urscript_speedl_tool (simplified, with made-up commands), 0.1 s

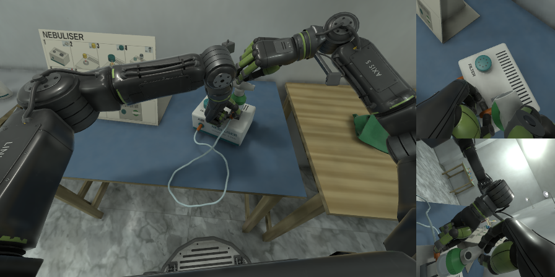R 96 268 426, -56 78 29, -82 -44 -37, 6, tips 13 37 124, 24 58 125, 6 57 125, -10 40 67, -21 39 60. L 78 387 390, 66 75 5, 71 -60 -37, 1, tips 18 -34 107, 19 -54 109, 7 -45 62, -10 -43 55, -22 -42 51. Base. Camera 491, 0 78 62, 100 0 0

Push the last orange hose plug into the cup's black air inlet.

right: speedl(in_tool([0.011, 0.004, 0.009, 0.00, 0.00, 0.00]), a=5)
right: rq_move(238)
right: set_thumb([0.009, -0.003, -0.006])
right: set_index([0.000, 0.000, 0.000])
right: set_middle([0.000, 0.000, 0.000])
right: set_ring([0.000, 0.000, 0.000])
right: set_little([0.000, 0.000, 0.000])
left: speedl(in_tool([0.020, 0.009, 0.004, 0.00, 0.00, 0.00]), a=5)
left: rq_move(255)
left: set_thumb([0.001, -0.026, -0.016])
left: set_index([0.005, 0.024, -0.025])
left: set_middle([0.000, 0.000, 0.000])
left: set_ring([0.000, 0.000, 0.000])
left: set_little([0.000, 0.000, 0.000])
set_base([0.000, 0.000, 0.00])
